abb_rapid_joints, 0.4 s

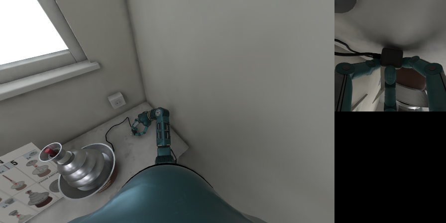R joints -4 21 90 50 -83 -164, 465 219 44, -39 72 -57, -92 -35 19, 30, tips 0 -27 151, 26 15 152, 11 -6 130. Torso joints 539. Base. Head 0 51. Camera 106 0 688, 63 0 -78, 0 -100 0
MoveAbsJ [-3.9,21.0,90.3,49.6,-83.4,-164.3], vmax, fine, tool0;
g_MoveTo 30.0;
Set_thumb [0.0,-27.4,150.8];
Set_index [26.3,15.2,152.2];
Set_middle [10.5,-6.1,129.8];
Set_torso [538.6];
Set_base [0.0,0.0,0.0];
Set_head [-0.1,51.1];

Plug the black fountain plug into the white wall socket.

MoveAbsJ [-4.0,21.1,91.1,49.5,-84.0,-163.6], vmax, fine, tool0;
g_MoveTo 14.6;
Set_thumb [0.0,6.0,133.3];
Set_index [-16.2,-9.3,121.3];
Set_middle [6.8,-3.9,136.3];
Set_base [-0.1,0.0,0.0];
